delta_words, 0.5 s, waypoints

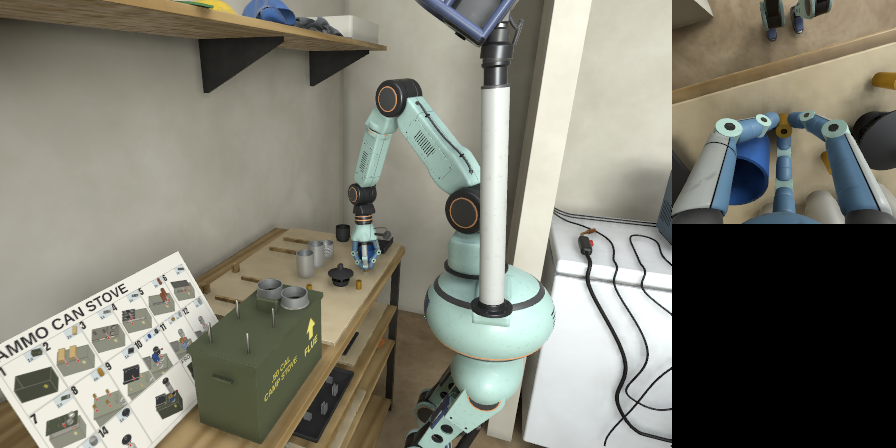R 104 625 1322, 6 99 -15, -92 0 -40, 13, tips 0 -15 146, 12 6 146, -12 7 147. Base. Camera 659, 0 34 94, 100 0 0

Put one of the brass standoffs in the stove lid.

R up 43 near 19 cw 1 close 13t500507497i490495495m510494495 B500500500
